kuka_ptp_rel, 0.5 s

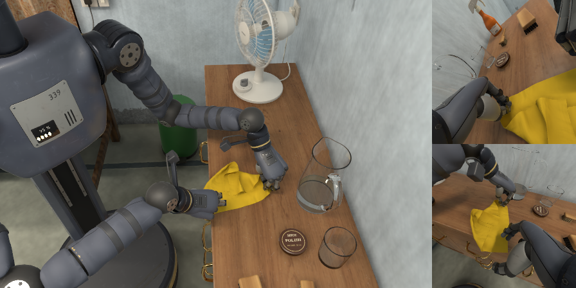R joints 62 5 -94 94 -128 47 -120, 367 207 58, -39 26 -89, 71 70 -10, 60, tips 15 9 124, 24 84 125, 6 84 125, -10 40 66, -21 39 59. L joints -2 22 20 110 -144 77 152, 466 391 30, 4 9 -99, -95 30 -1, 0, tips 15 -38 125, 23 -46 124, 7 -49 126, -10 -43 56, -22 -42 51. Torso joints 742. Camera 744 -152 859, -45 50 -74, 74 67 0

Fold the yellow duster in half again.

R: PTP_REL {A1 -0.81, A2 -0.99, A3 -0.24, A4 -0.54, A5 -0.46, A6 -0.36, A7 0.57}
R: GRIP(60.0)
L: PTP_REL {A1 -0.07, A2 0.27, A3 0.14, A4 -0.40, A5 0.83, A6 -0.44, A7 -1.06}
